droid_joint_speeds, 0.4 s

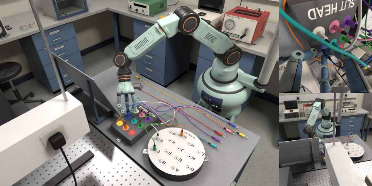R joints 29 38 77 51 60 -105, 598 -163 71, 39 48 -78, 52 59 62, 13, tips 0 -22 146, 11 1 144, -10 1 143. Torso joints 232. Base. Camera 1043 399 766, -53 -57 -63, -70 71 -4

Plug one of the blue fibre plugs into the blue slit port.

[0.00, 0.00, 0.00, 0.00, 0.00, 0.00, 0.81, 0.000, -0.003, -0.001, 0.060, 0.017, 0.016, -0.059, 0.018, 0.016, 0.000, 0.000, 0.000, 0.000]
